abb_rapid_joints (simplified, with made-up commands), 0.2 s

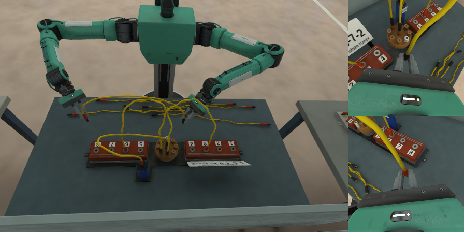R joints 113 85 -115 110 108 -45 -25, 580 -412 159, 52 47 -71, 67 -74 0, 14. L joints 104 48 -107 115 82 -36 20, 609 90 172, 43 -58 -70, -80 -60 0, 14. Torso joints 574. Base. Camera 1135 -39 945, -58 8 -81, 4 100 7
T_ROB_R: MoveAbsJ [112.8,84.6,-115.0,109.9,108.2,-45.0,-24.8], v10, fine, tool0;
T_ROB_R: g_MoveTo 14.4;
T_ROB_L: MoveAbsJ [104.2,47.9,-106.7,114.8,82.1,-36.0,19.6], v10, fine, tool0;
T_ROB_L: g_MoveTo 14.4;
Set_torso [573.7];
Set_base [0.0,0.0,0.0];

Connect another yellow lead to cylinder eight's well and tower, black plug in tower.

T_ROB_R: MoveAbsJ [112.5,78.7,-116.8,110.0,96.2,-39.4,-5.4], v300, fine, tool0;
T_ROB_R: g_MoveTo 0.1;
T_ROB_L: MoveAbsJ [104.2,45.8,-106.6,115.4,66.7,-41.4,42.9], v150, fine, tool0;
T_ROB_L: g_MoveTo 0.4;
Set_base [0.0,0.2,0.0];
